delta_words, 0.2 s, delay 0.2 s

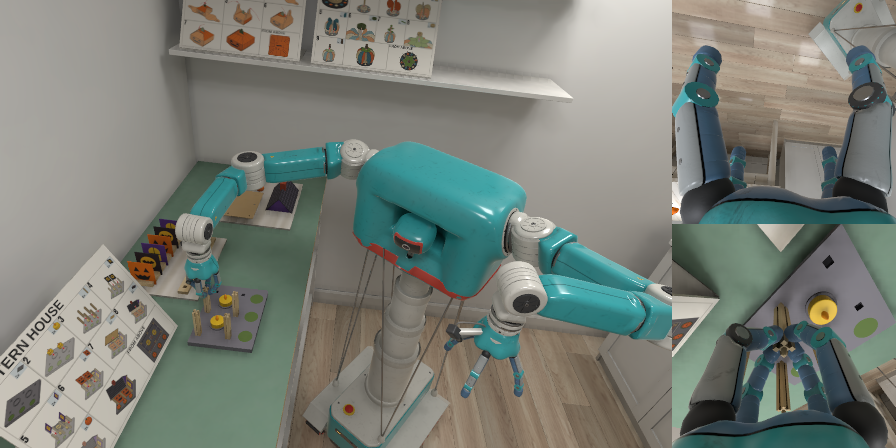R -275 836 823, 3 100 3, 100 -3 -6, 7, tips 0 -10 121, 10 0 123, 0 10 122, -11 0 122. L 352 669 504, 0 100 0, -76 0 65, 126, tips 0 73 123, 73 0 123, 0 -73 123, -73 0 123. Base. Camera 934, 6 58 82, 100 -10 0

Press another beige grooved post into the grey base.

R down 18 close 7t500525480i462500463m500464464r535500468 L right 0 B500500500
